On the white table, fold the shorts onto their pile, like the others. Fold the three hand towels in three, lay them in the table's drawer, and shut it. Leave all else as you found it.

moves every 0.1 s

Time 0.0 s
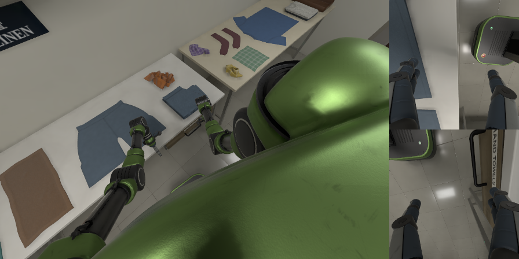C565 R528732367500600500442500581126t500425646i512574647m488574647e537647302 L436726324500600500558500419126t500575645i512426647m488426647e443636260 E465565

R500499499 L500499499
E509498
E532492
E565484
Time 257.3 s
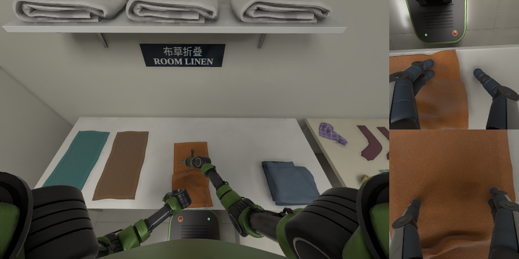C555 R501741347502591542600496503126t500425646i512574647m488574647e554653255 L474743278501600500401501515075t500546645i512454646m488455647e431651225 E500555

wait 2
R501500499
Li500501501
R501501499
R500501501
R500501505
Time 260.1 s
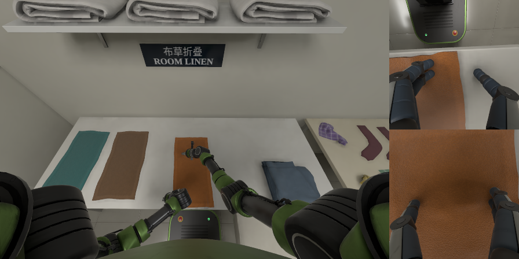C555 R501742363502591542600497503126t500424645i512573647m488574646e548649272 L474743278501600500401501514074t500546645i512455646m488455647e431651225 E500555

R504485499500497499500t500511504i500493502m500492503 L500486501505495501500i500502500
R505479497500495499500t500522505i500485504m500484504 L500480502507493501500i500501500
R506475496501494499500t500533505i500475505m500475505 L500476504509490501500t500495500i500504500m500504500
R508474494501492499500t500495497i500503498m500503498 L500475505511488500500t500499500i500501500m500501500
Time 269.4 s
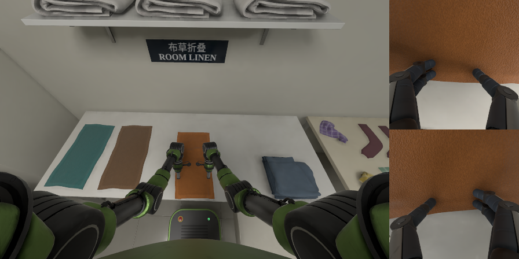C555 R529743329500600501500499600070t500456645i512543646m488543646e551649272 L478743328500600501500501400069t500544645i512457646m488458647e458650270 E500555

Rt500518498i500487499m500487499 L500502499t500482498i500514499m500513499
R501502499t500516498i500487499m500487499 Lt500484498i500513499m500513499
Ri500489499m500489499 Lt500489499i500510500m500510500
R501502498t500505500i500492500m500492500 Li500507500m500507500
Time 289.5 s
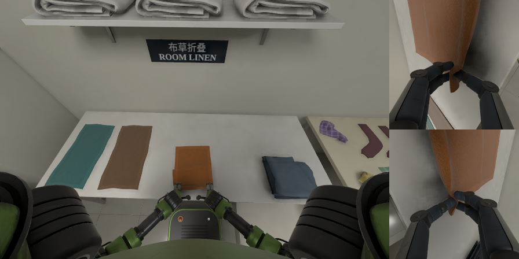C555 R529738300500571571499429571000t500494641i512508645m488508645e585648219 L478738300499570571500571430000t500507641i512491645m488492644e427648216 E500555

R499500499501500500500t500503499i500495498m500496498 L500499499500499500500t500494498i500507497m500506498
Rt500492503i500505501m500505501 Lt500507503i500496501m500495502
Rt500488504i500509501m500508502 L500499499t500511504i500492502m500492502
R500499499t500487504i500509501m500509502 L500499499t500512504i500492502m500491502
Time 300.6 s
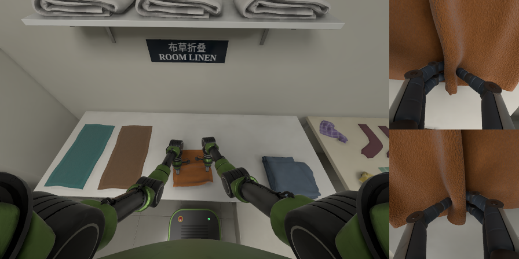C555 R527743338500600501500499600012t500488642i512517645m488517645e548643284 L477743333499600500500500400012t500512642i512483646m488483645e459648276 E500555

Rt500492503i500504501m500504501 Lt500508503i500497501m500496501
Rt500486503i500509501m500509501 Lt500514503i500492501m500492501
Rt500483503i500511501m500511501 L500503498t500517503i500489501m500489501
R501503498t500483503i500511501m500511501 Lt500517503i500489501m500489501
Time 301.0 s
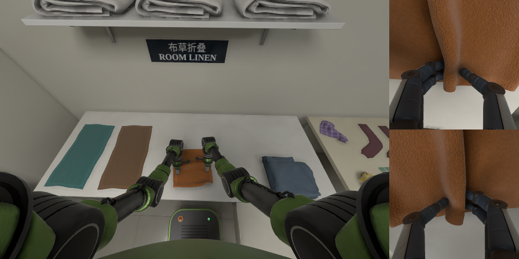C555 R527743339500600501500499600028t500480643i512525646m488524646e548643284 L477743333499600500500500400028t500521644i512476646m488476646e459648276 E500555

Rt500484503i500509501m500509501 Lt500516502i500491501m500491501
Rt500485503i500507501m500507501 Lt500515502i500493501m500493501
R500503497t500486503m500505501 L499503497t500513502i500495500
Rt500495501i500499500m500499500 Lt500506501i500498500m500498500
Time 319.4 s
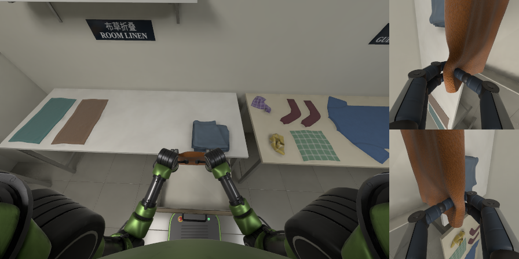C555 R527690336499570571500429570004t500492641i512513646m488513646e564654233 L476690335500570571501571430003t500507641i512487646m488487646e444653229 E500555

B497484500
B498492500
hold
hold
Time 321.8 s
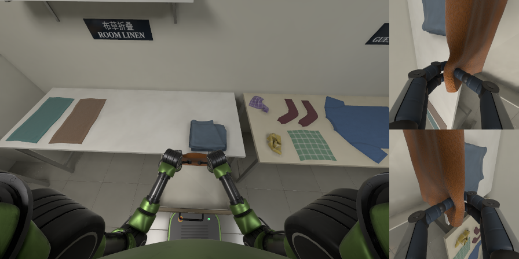C555 R532702338501572569502431572004t500492641i512512646m488513646e565654233 L481702339502572569498569428003t500507641i512487646m488487646e447654234 E500555

R505540510 L506540514
R503539512498501500500 L503540515498501500500
R502539514 L501539516
R501538516498500500500 L500539517498500500500
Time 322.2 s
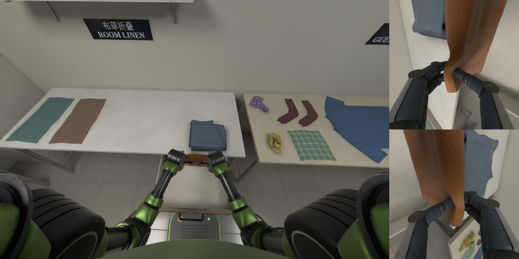C555 R533715342503574568503432573004t500492641i512512646m488513646e563654237 L482715344502574568497568427003t500507641i512487646m488488646e449654239 E500555

R501539517 L500538517
R501539516498500500500 L500539516498500500500
R501540511 L500540510
R500540505498500500500 L500540504498500500500
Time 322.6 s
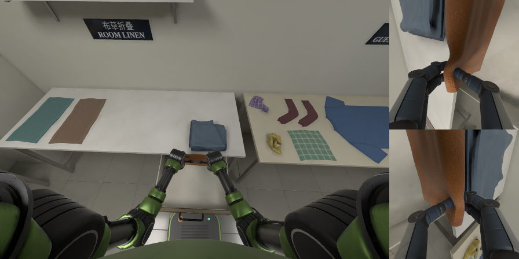C555 R533727347503575566503434575004t500492641i512512646m488513646e560654244 L482727349502575566497566425003t500507641i512487646m488488645e452654246 E500555

R500538492498500500500 L500538492498500500500
R499536482498500501500 L499535482498500500500
R499534474498500501500 L499534474498500500500
R499533471 L498533471498500500500
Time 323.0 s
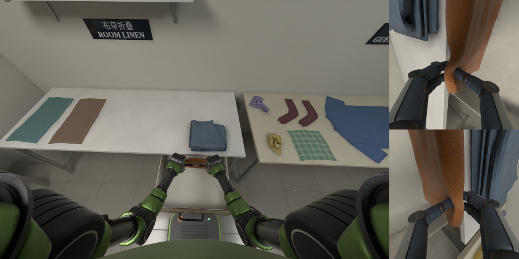C555 R533739344502576565503435576004t500492641i512512646m488513646e560654245 L482739346502576565497565424003t500507641i512487646m488488645e453654247 E500555

R499533470498500500500 L499533470498500500500
R499533471498500500500 L498533471498500500500
R499532471498500500500 L498533470498500500500
R498532470498500500500 L498532470498500500500
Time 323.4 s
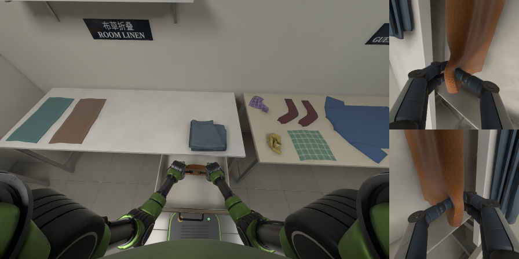C555 R533750335503577563503437577004t500492641i512512646m488513646e561654243 L482749337502577563497563423003t500507641i512487646m488488645e452654245 E500555

R499531469498500500500 L499532469498500500500
R499531468498500500500 L499531469
R499531468 L499531469498501500500
R499531469 L498531468
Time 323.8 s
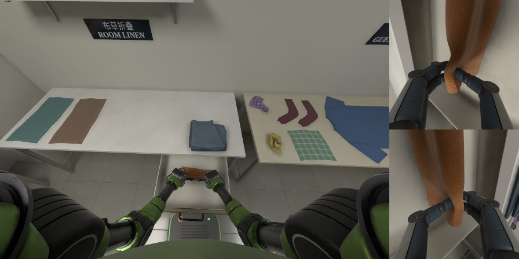C555 R532760326503579562503438578004t500492641i512512646m488513646e561654242 L482760328502579562497562421003t500507641i512487646m488488645e451654244 E500555

R499531468498500500500 L498530468
R499529468 L498529467499500500500
R498525468 L498525468
R499521470 L498521470
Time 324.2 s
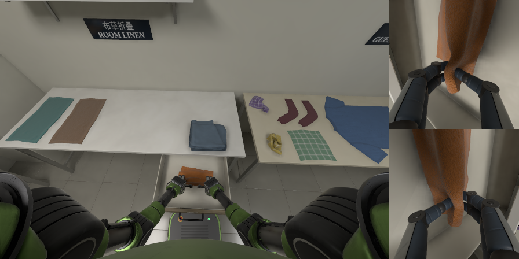C555 R532769316503579561503439579004t500492641i512512646m488513646e561654242 L481769318502579561497561421003t500507641i512487646m488488645e451654243 E500555

R499516474 L499516474
R500511480 L499511480
R500506487 L499506487
hold
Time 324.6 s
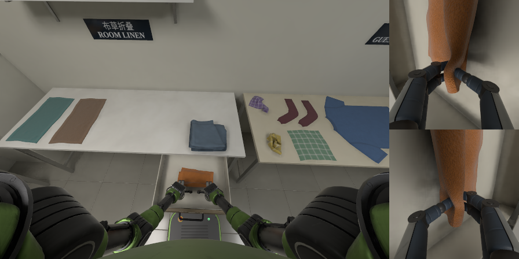C555 R532773309503580561503439579004t500492641i512512646m488513646e562654241 L481773311502579561497561421003t500507641i512487646m488488645e450654242 E500555

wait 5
R500500499 L500500499
hold
R499500498501500501500 L500501498
R499501497t500518491i500481491m500480491 L500501498501500500500t500481490i500521490m500519491
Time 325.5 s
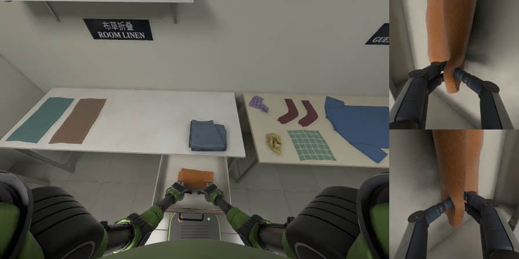C555 R532774309503580561503439580004t500492641i512512646m488513646e562654241 L481774311502580561497561421003t500507641i512487646m488488645e450654242 E500555

R499501496502500501500t500515494i500484493m500483493 L500501497t500487494i500516493m500514494
R499501496502500500500t500513495i500486494m500485494 L499501497502500499500t500489495i500514494m500512495
Rt500508497i500490495m500489495 L499501496t500494498i500510496m500509497
R499500497502500500500t500497502i500499499m500498499 Lt500504502i500501499m500500499
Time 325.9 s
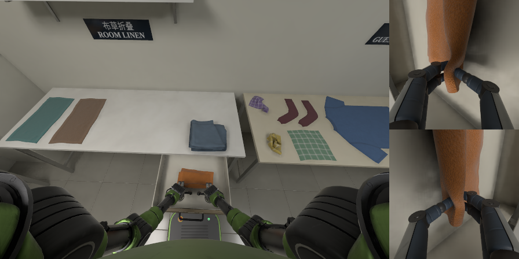C555 R531774308502579562503438578005t500491642i512513646m488513646e562654240 L481774310502579562497562421004t500508642i512486646m488487646e450654241 E500555

Rt500489504i500506500m500505500 L500500497501500500500t500512503i500495500m500494500
R500500497t500488503i500506500m500506500 Lt500512503i500494500m500494500
Rt500490502i500506500m500506500 L500499498t500511503i500494501m500494501
Rt500495501i500503500m500503500 Lt500504501i500497500m500497500
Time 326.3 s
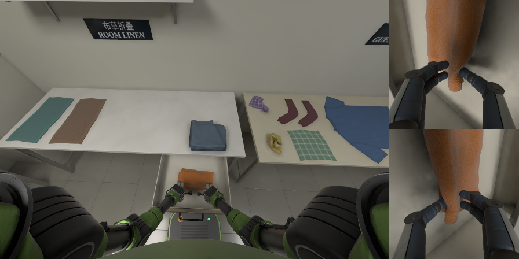C555 R531774307502578563504437578023t500479645i512519646m488519646e563654240 L481774309502578562497562422022t500521645i512481646m488481646e450654241 E500555

Rt500499500i500501500m500501500 Li500499500m500499500
Rt500498500i500502500m500503500 Lt500501500i500497500m500497500
L500500499
R499499499t500496500i500504500m500505500 Lt500504500i500496500m500496500
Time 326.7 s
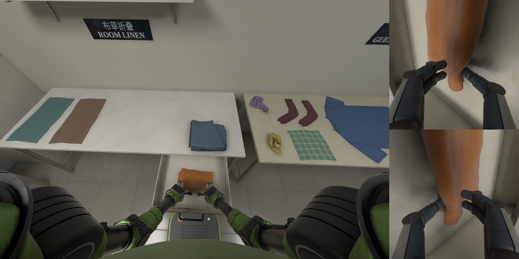C555 R531774307502578563504437578029t500476646i512522646m488522647e563654240 L480774309502578562497562422028t500523646i512478647m488478646e450654240 E500555

Ri500504500 L500499498t500504500i500496500m500496500
R500499498 L500499498
hold
Rt500497500i500503500m500503500 Lt500503500i500497500m500497500
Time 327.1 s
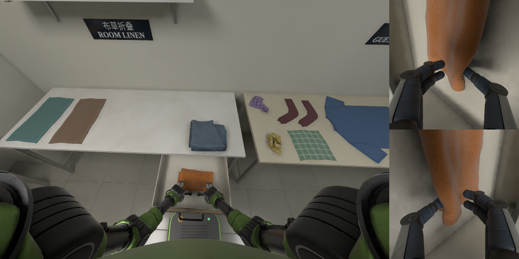C555 R531774307502578563504437578035t500474646i512525646m488525647e563654239 L480774309502578562497562422035t500527646i512474647m488474647e449654240 E500555

Ri500503500
R500499499 L500499499
hold
R500498498t500499500i500501500m500501500 L500498497t500501500i500499500m500499500
R499491492499500500500i500501500m500501500 L500491492499500500500i500499500m500499500
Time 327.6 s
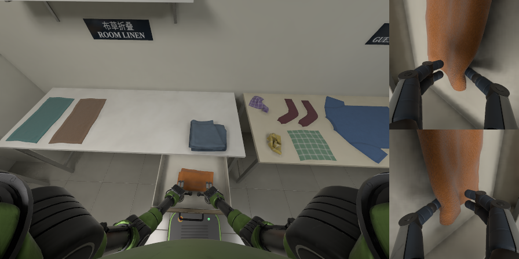C555 R531774307502578563504437578040t500471646i512528646m488528647e563654239 L480774309502578562497562422040t500529646i512472647m488472647e449654240 E500555

R499482486498500500500t500498500i500502500m500502500 L499482486498500500500t500502500i500498500m500498500
R499471484497500500500 L499471484497500500500
R500463485496500500500t500496500i500504500m500504500 L499463485497500500500t500503500i500496500m500496500
R500457491496500500500 L500457491496500500500t500503500
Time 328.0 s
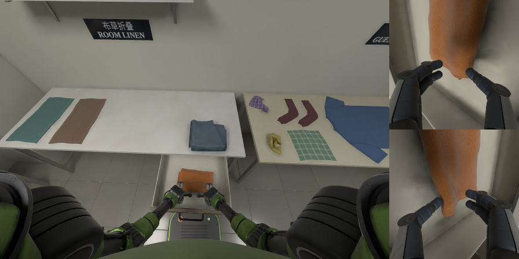C555 R531767303502580561504439579045t500469646i512530646m488530647e569653232 L480767305502580560497560420044t500531646i512470647m488470647e444654232 E500555

R500454498495500500500t500497500i500504500m500504500 L500454498496500500500t500503500i500497500m500497500
R501453504495500500500t500496500i500504500m500504500 L500453504495500500500t500504500i500496500m500496500
R501453507495500500500t500496500i500504500m500504500 L500453508495500500500
R501454509495500500500t500495500i500505500m500505500 L500454510495500501500t500505500i500495500m500495500
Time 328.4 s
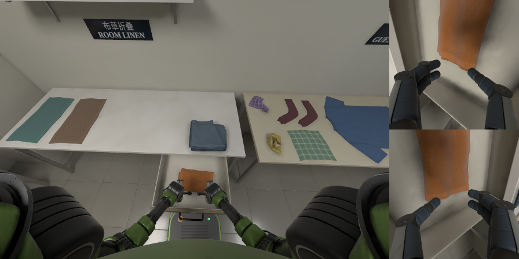C555 R531753303502583556504444583054t500464646i512535646m488535647e573652226 L480753305503583556497556417052t500535646i512466647m488466647e440652226 E500555

R501455511496500500500 L500455511496500501500
R501455515497500500500t500496500i500504500m500504500 L501455514497500501500t500504500i500496500m500496500
R501456518498500500500t500496500i500504500m500504500 L501456518498500500500t500504500i500496500m500496500
R501458522 L501457523498500500500i500496500m500496500
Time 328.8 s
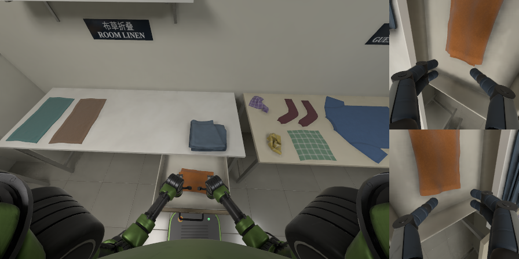C555 R531739307502585553504447585063t500459646i512539646m488539647e572652223 L480739309502585552497552415062t500540646i512461647m488461647e440652224 E500555

R501460526499500500500t500497500i500503500m500504500 L501459527t500504500i500496500m500496500
R502462531499500500500 L501462531
R502464534t500497500i500503500m500503500 L502465534499500500500t500503500i500497500m500497500
R502467536499501500500 L502467536
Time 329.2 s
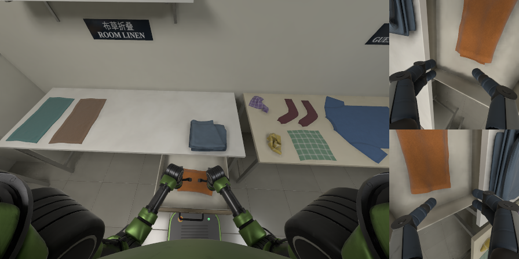C555 R532727316501586551504449586069t500456646i512542646m488543647e569653226 L481727318502586551497551414069t500544646i512458647m488458647e444653228 E500555

R502469538499501500500t500498500i500503500m500502500 L502470537499500500500t500502500i500497500m500497500
R502473536 L502473536i500498500m500498500
R502477534499500499500t500498500m500502500 L501477534499500501500t500502500
R501482527 L501482528m500499500
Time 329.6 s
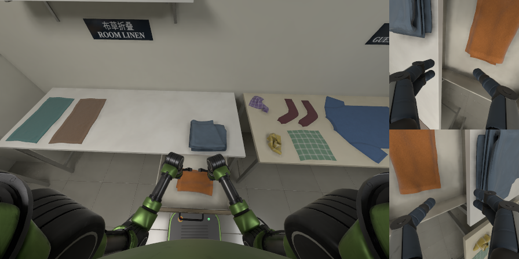C555 R532718327501586550504450586073t500454646i512545646m488545647e564654234 L481718329502587550497550414073t500546646i512455647m488455647e448654236 E500555

R501487521t500499500 L501487521
R501492512500500500500 L500492512
L500496505
R500498501
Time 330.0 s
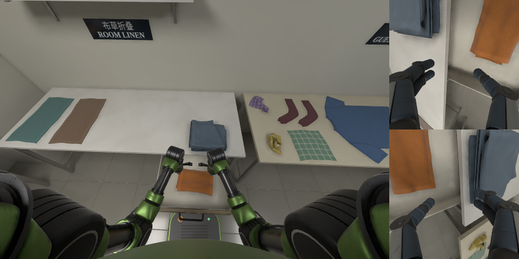C555 R533715332502587550504450587075t500453646i512545646m488545647e562654238 L481715334502587550496550413074t500547646i512455647m488455647e450654241 E500555

hold
hold
hold
B500501500
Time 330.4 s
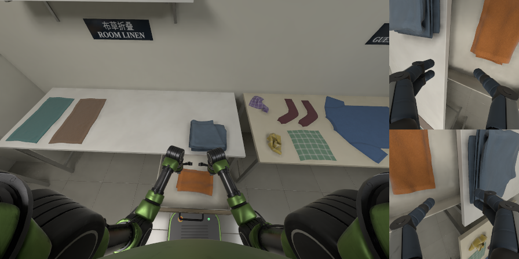C555 R532715332502587550504450587075t500453646i512545646m488545647e562654239 L481715335502587550496550413074t500547646i512455647m488455647e450654242 E500555

B501504500
B503508500
B505513500
B506517500
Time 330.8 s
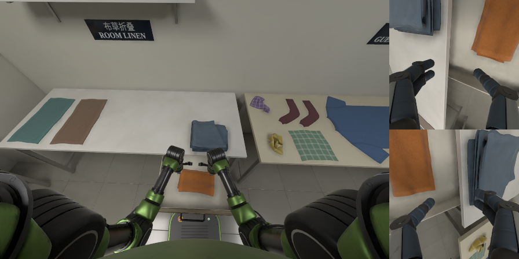C555 R532715333501587550504450586075t500453646i512545646m488545647e562654239 L481715335502587550496550413074t500547646i512455647m488455647e450654242 E500555

B507521500
B508525500
B510529499
B511532499
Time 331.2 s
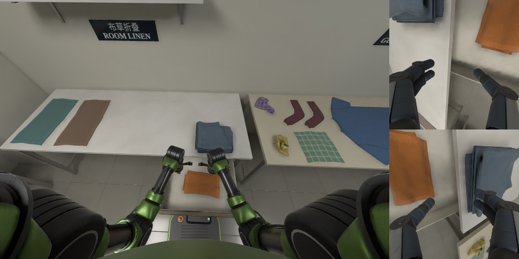C555 R532715333502587550504450586075t500453646i512545646m488545647e563654239 L481715335502587550496550413074t500547646i512455647m488455647e452654241 E500555

B513536500
B514540500
B515544499
B516547499
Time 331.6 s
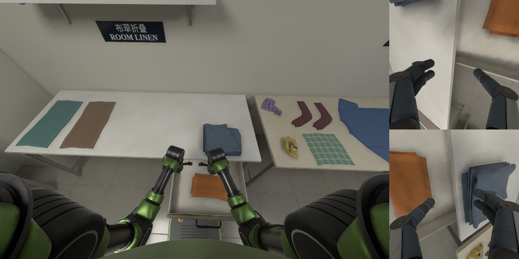C555 R532715333502587550504450587075t500453646i512545646m488545647e564654238 L481715335502587550496550413074t500547646i512455647m488455647e452654241 E500555

B517551500
B518554500
B519557499
B521559499
